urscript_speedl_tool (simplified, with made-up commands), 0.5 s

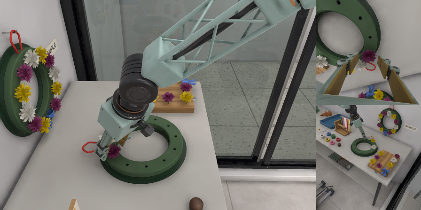R -149 599 569, -32 91 27, -65 0 -76, 69. Base. Camera 655, 0 61 80, 100 1 0

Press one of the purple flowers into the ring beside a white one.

speedl(in_tool([-0.041, 0.000, -0.043, 0.00, 0.00, 0.00]), a=5)
rq_move(155)
set_base([0.000, 0.000, 0.000])
